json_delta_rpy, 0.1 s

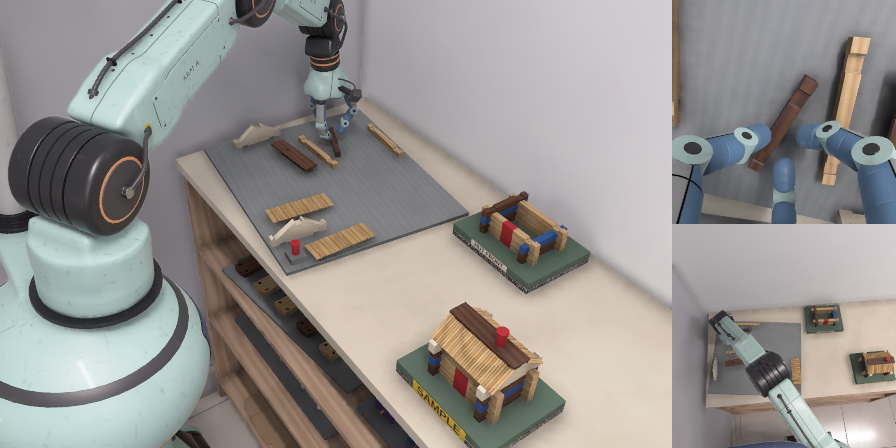R 570 348 48, 7 -3 -100, -91 41 -7, 23, tips 0 -20 147, 17 10 146, -17 10 147. Base. Camera -150 -731 828, 44 65 -63, 83 -56 0

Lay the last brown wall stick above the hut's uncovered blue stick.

{"arm": {"position": {"x": -0.9, "y": -0.2, "z": -5.4}}}
